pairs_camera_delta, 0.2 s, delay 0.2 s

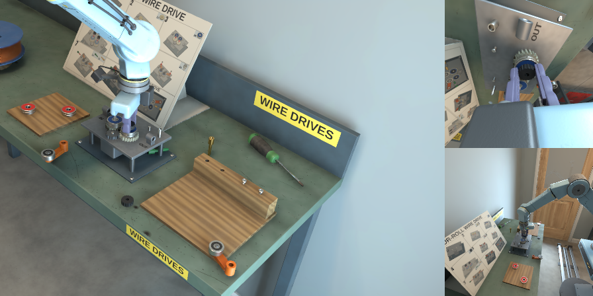R -208 -62 1089, -16 80 58, -21 55 -81, 24. Base. Camera 707, 14 -80 -59

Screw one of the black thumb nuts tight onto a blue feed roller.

position x=+6 y=+4 z=-2 rotation rx=-6.4 ry=+30.1 rz=+21.9 grip=-24
